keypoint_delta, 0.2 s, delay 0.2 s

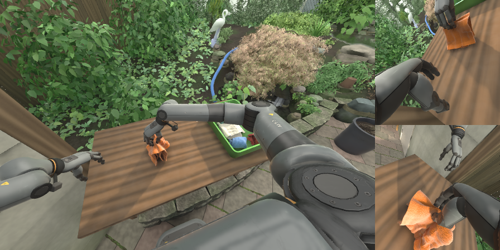R -175 558 389, -1 100 -1, -94 -2 -33, 9, tips 17 37 122, 25 62 125, 6 62 125, -13 57 122. L -430 556 239, -1 100 0, -36 0 -93, 69, tips 16 -4 124, 27 -89 125, 6 -90 124, -16 -90 121. Base. Camera 682, 0 73 68, 100 0 0

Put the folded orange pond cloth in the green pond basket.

R505472499486499496502499502t503522491i499485495m500491496r500499500 L500500500498500496502500504t500500500i500500500m500500500r500501500 B500500500
